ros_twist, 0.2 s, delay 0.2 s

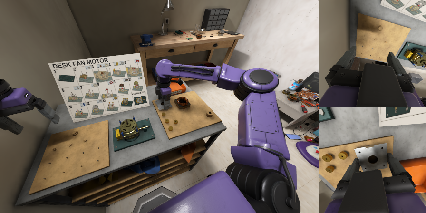R 541 -231 36, 0 0 -100, 100 -4 0, 84. L 478 269 178, 0 0 -100, 0 -100 0, 94. Base. Head -23 46. Camera 125 -32 476, 64 -27 -72, -39 -92 0

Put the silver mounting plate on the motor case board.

right_twist: {linear: {x: 0.001, y: -0.002, z: -0.001}, angular: {x: 0.00, y: 0.00, z: 0.00}}
right_gripper: {position: 0.094}
left_twist: {linear: {x: 0.000, y: 0.000, z: 0.000}, angular: {x: 0.00, y: 0.00, z: 0.00}}
left_gripper: {position: 0.094}
cmd_vel: {linear: {x: 0.000, y: 0.000}, angular: {z: 0.00}}
head: {pan: 0.00, tilt: 0.00}
